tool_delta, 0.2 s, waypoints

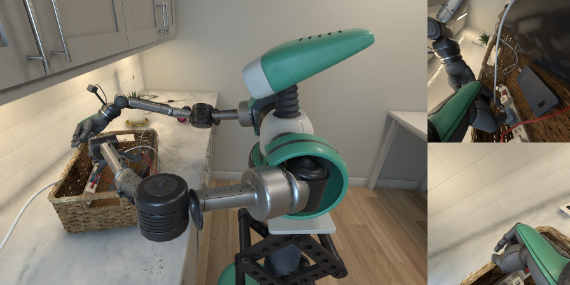R -492 408 755, -25 54 -81, -84 30 46, 0, tips 15 37 124, 16 56 126, 6 44 74, -10 40 66, -22 39 59. L -400 478 700, -49 87 6, 14 15 -98, 2, tips 17 -34 124, 16 -58 125, 7 -45 62, -10 -43 56, -22 -42 51. Base. Camera 1494, 0 47 88, 100 -1 0

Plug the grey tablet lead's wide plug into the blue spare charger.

R500501500500500500501t500500500i501500499m500500500r500500500l500500500 L498501503499501504498t502472487i505528486m500500500r500500500l501501501 B500500500
